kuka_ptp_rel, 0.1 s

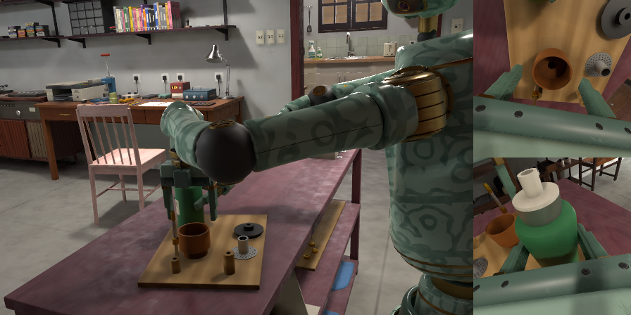R joints 94 -9 -129 44 -131 -33 -112, 619 195 85, 19 92 -33, 98 -21 -1, 69. L joints 91 53 -81 97 -132 111 117, 528 295 107, -3 0 -100, -95 -33 2, 90. Torso joints 239. Base. Camera -24 963 476, 52 -81 -27, -85 -52 -5

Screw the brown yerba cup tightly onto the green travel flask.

R: GRIP(64.0)
L: PTP_REL {A1 -0.11, A2 0.12, A3 -0.01, A4 0.09, A5 0.01, A6 -0.13, A7 0.04}
